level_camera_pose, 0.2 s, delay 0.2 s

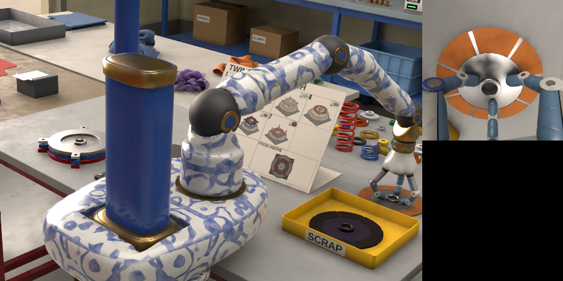R 552 816 1661, -1 100 0, 100 0 5, 50, tips 0 -33 134, 29 17 134, -29 17 134. Base. Camera 822, 2 37 93, 100 -6 0
R638704665499600500600500505050t500500500i500500500m500500500 B500500500

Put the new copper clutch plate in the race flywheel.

R638705665500600500600500506047t500500498i497498499m503498499
